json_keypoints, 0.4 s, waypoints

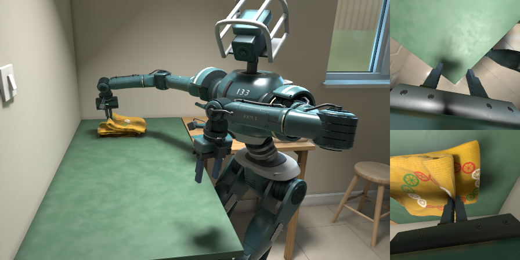R 297 -782 92, -20 -31 -93, 92 -38 -7, 5. L 349 179 173, 9 -8 -99, -99 -5 -9, 54. Base. Camera 876 868 616, -54 -78 -33, -83 56 3
{"right": {"points": [320.3, -744.6, 203.3, 285.2, -777.4, 92.6, 308.4, -787.0, 91.0]}, "left": {"points": [337.7, 188.6, 292.3, 312.2, 176.9, 170.0, 385.6, 180.3, 176.6]}, "base": [0.0, 0.0, 0.000]}

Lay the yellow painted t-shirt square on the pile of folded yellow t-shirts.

{"right": {"points": [330.9, -748.0, 192.5, 296.4, -782.0, 82.0, 319.3, -791.4, 80.6]}, "base": [0.0, -0.1, 0.000]}
